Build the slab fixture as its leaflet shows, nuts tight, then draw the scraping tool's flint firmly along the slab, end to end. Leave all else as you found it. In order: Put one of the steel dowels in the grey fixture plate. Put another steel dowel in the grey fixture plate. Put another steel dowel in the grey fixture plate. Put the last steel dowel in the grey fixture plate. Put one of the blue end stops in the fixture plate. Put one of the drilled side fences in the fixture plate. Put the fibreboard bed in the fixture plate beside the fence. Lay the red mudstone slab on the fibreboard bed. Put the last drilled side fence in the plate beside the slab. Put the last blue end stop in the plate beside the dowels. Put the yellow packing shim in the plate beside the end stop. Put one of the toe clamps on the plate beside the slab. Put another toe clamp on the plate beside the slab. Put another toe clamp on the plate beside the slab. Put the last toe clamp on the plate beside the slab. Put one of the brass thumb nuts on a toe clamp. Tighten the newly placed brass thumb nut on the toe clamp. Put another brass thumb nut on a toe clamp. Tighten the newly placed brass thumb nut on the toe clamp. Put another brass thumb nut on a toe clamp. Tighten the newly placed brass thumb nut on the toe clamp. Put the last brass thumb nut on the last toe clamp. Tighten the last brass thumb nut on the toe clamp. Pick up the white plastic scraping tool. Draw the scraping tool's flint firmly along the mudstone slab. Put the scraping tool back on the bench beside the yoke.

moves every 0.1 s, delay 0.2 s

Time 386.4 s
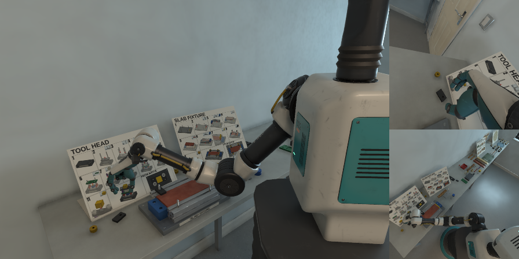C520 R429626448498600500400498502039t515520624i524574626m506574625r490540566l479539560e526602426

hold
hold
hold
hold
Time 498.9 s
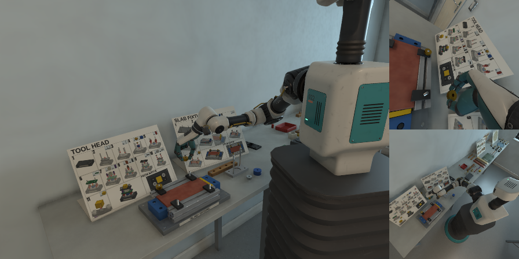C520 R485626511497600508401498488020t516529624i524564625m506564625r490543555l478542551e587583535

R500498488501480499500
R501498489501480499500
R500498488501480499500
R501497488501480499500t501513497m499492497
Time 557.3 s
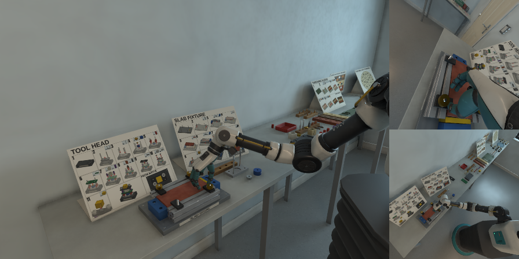C520 R505639473500600500408500462035t510522624i524573625m506572625r490540566l479539559e599600452

R501499483t506502500
R496499483t508504500
R492499485t509508500
R488498489t510511500
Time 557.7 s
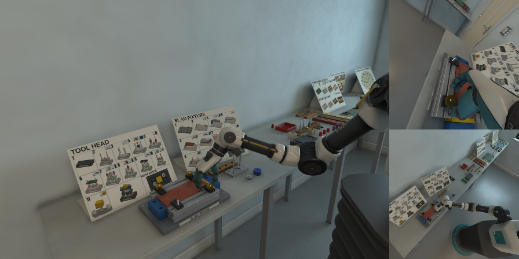C520 R508639469500600501408500462043t509515624i524573625m506572625r490540566l479539559e602603451

R486498496t505513499
R487498505t501510499
R490499511t498507499
R496498514t496500500
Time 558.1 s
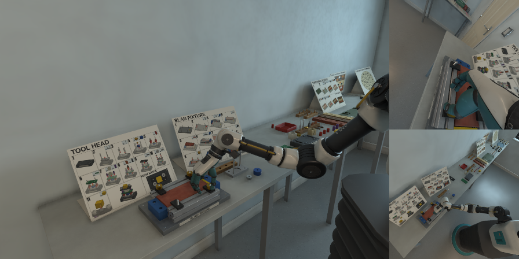C520 R504639465500600500408500462035t520523624i524573625m506572625r490540566l479539559e597602447

R501498515t493496500
R507499513t493493501
R511500512t492490501
R514500507t493486502
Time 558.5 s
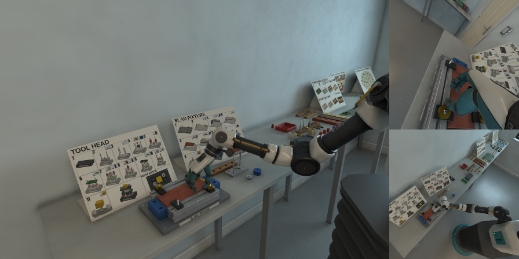C520 R501638470500600500408500462026t520531623i524573625m506572625r490540566l479539560e595600450

R517500504t491481503
R517499498t491475504
R517499494t492469504
R514499490t494463505
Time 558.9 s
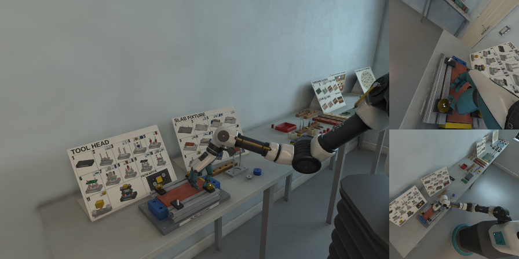C520 R503638471499600499408499462018t517540620i524573625m506572625r490540566l479539559e598600452

R512499488t498458505
R507498487t502454505
R503499488t504451503
R500499492t508450502
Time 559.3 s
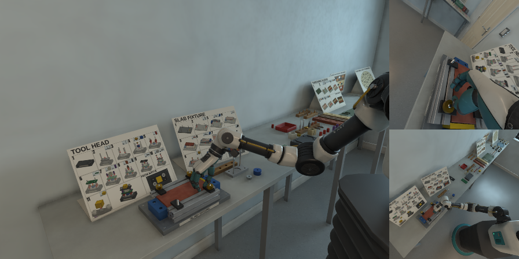C520 R505639467498600500408498461017t504540619i524573625m506572625r490540566l479539560e601603450

R498501497t512454501
R498502505t516459500
R500503510t519464499
R504503515t520469499
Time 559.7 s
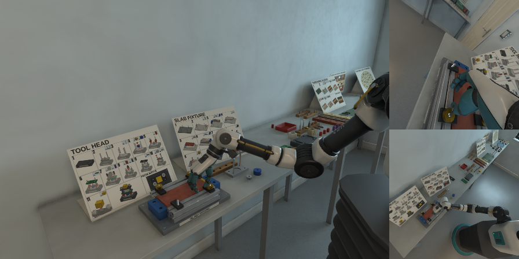C520 R501638465498600500408498461034t504524623i524573625m506572625r490540566l479539559e596602448

R508504516t518473498
R513504515t513476498
R517504512t508475498
R521504508t502475500
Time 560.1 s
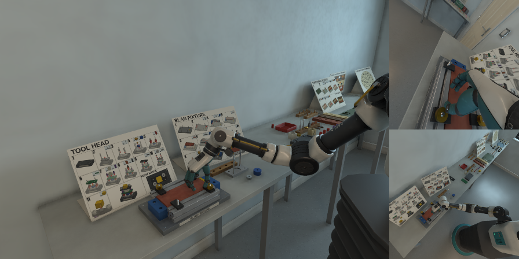C520 R499637469498600500408498461034t521523624i524573625m506572625r490540566l479539559e594600449

R523503503t499473501
R523502497t497469502
R522501494t498465503
R522506496t497466503
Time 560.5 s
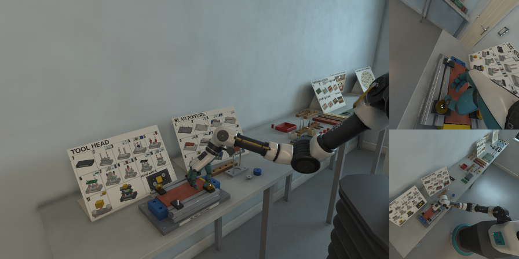C520 R502638471498600499408498462022t525536620i524573625m506572625r490540566l479539559e598600452

R520511501t497469503
R510509502t494493501
Rt493513501
R499497497t495517501
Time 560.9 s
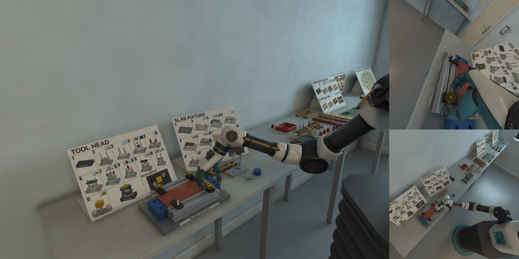C520 R511639472500600500407500462055t522503623i524573625m506572625r490540566l479539560e605602454

Rt497513500
Rt499507500
hold
hold
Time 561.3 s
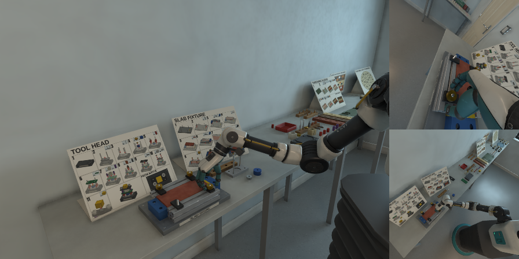C520 R510639471500600500408500462039t516518624i524573625m506572625r490540566l479539560e605602454

R502499500
hold
hold
R500498498
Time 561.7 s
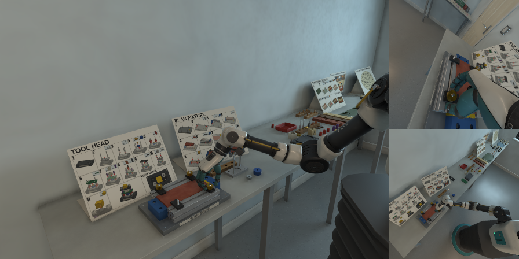C520 R511639471500600500408500462036t515521624i524573625m506572625r490540566l479539560e605602454

hold
hold
Rt500504500i500496500m500495500
R501499499
Rt500504500i500495500m500495500
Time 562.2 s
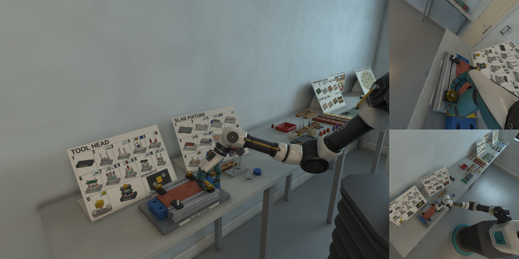C520 R511639471500600500408500462036t515521624i524573625m506572625r490540566l479539560e605602454

Rt500504500i500495500m500495500
Rt500504500m500495500
Rt500504500i500495500m500495500
Rt500504500i500499500m500501500
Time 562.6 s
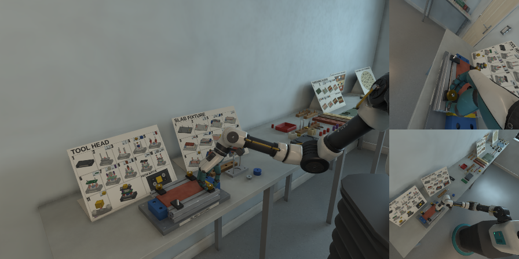C520 R511639471500600500408500462026t515525624i524567625m506566625r490540566l479539560e605602454

Rt500506499i499497500m500497499
Rt501520494i498491497m499490496r500500498l500500498
Rt503531487i498484494m499483492r500500497
Rt503525490i498487495m499487494l501500497
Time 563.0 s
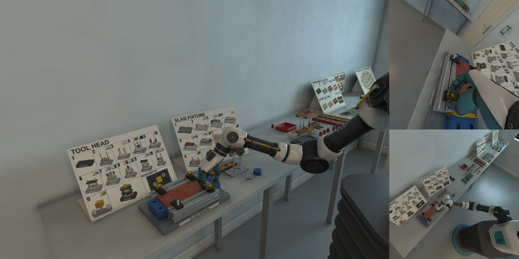C520 R511639471500600500408500462020t515529624i523565626m506564625r490540565l479539559e605602454

Rt503525490i498486495m500486494r500500497
R500498498500504500500t503525491r500500497l501501498
R500498499500511500500m500487495l500500498
R501498499500516500500r500500497l500500498
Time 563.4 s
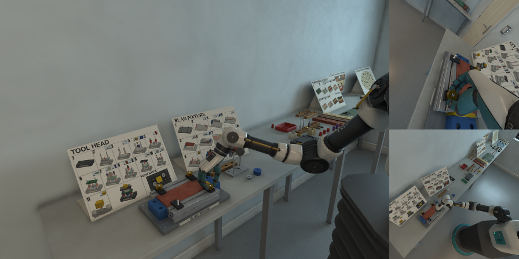C520 R511639471500600500408500462018t515530624i523564625m506563625r490540562l479539556e606602454

R501498499500519500500t504527489m499486494l500500498
R500498499501519500500t506531488i498484495m499484493r500501497l500501498
R500498499501519500500t507534485i498482494m499482492l500501498
R500498499500517500500t508535484m500481491r500501498l500501498
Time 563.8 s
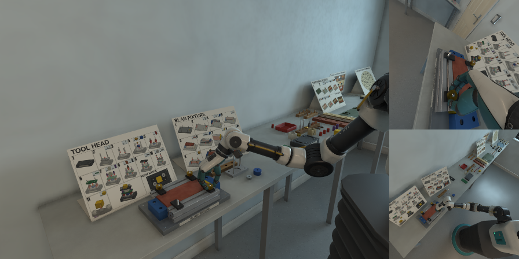C520 R511639471500600500401500486018t512530624i524563625m506563625r490540559l479540553e608605451

R501498499500513500500r500501498
R501498499500508500500m499481491l500501499
R501498499501506500500t510536484r500501499
R501498499501506500500
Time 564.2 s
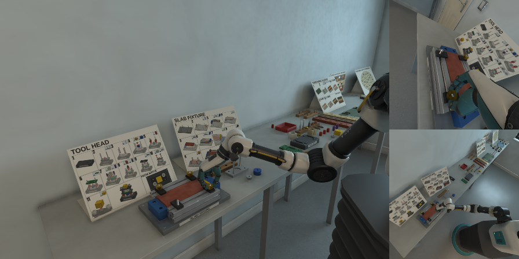C520 R511639471500600500400500503017t511530624i525562625m509563625r490541557l478541552e609607448

R500498499500507500500t512536483r499502499
R500498499500510500500
R500498499500514500500
R500498499500515500500i495482493
